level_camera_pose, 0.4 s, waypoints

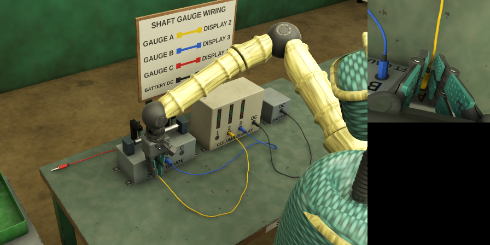R -74 943 1094, -1 100 2, -81 0 -59, 12. Base. Camera 1869, 1 56 83, 100 -2 0
R481736523499600502419500441012 B500500500

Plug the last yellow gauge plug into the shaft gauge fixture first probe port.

R481736523499600502419500441032
